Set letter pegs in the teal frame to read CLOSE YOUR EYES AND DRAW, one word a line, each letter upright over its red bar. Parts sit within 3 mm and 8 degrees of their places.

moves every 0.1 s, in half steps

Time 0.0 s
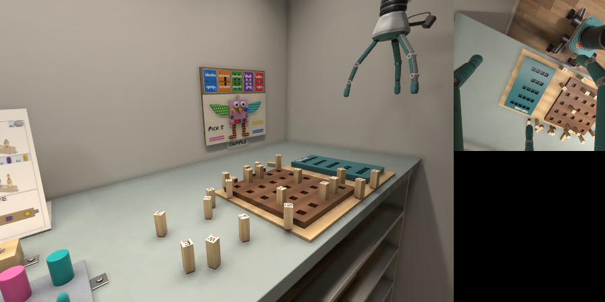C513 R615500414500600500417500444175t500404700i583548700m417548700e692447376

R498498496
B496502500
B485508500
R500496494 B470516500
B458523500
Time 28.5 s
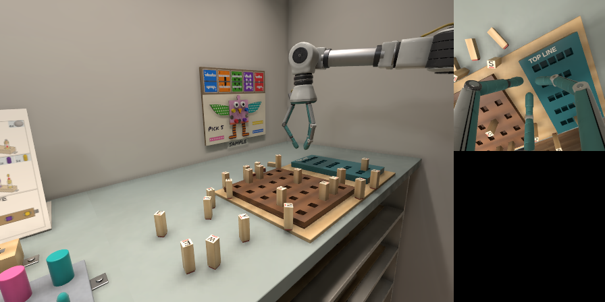C513 R561542436501600498594499466025t500481699i516510700m484509699e634477388

R373508574504542502500
R381512569504540502500
R404514555504534500500
R431510539504524500500
R461504521504514500500
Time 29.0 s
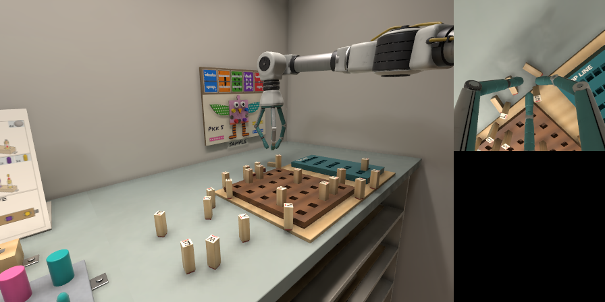C513 R539544449500600498583499444025t500481699i516510700m484509699e601478386

hold
hold
hold
hold
hold
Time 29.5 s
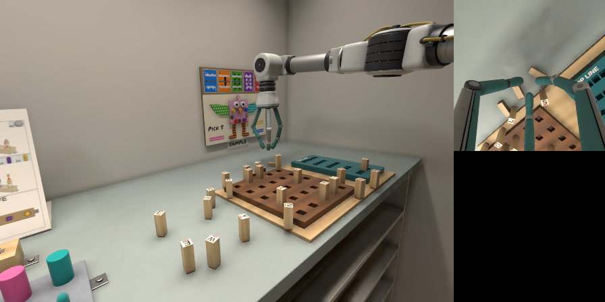C513 R536545451500600500581500441025t500481699i516510700m484509699e597478385

hold
hold
R502498494
hold
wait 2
R502518504
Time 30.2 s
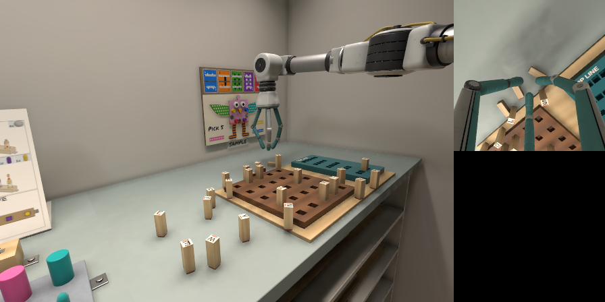C513 R536545451500600500581500441025t500481699i516510700m484509699e598478385

R501540510
R501562516
R499570514
R501564510
R500552504t500502500i497498499m501499500
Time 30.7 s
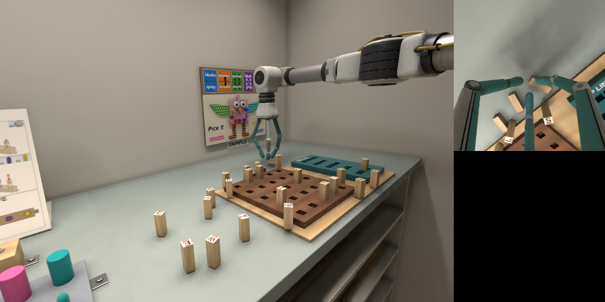C513 R536556454500600499581499441025t500481699i516510700m484509699e592483384

R502534500t500504500m503498500
R502522496
Rt500501500m501500500
R502504494t500501500i497498500m501500500
R502502496m502499500
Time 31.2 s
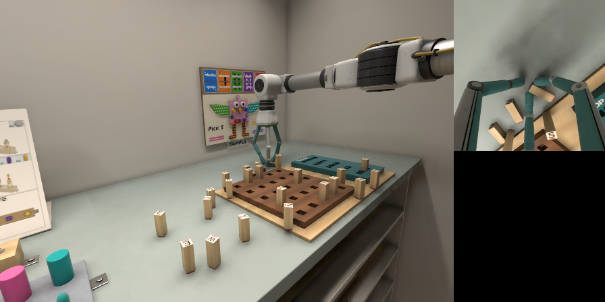C513 R536561455500600500581500441019t500485699i513508699m486508699e591486384

hold
R502500494i498499499
R504500494500502500500i500501500
R514498499500514500500
R528496504500528500500
